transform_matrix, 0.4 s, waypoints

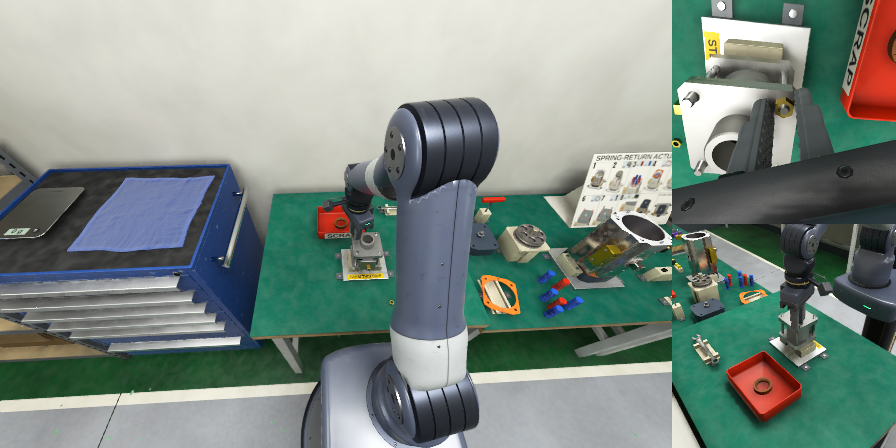R 491 65 140, 1 0 -100, 92 38 1, 20. Base. Head -3 50. Camera 18 150 753, 64 -3 -77, -5 -100 0
matrix: -0.380 0.925 0.007 0.491 0.925 0.380 0.004 0.065 0.001 0.008 -1.000 0.140; gripper: 0.020
base: 0.000 0.000 0.000
head: -0.052 0.872

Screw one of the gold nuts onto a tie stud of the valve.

matrix: -0.824 0.567 0.004 0.492 0.567 0.824 -0.003 0.065 -0.005 0.000 -1.000 0.141
head: -0.050 0.870
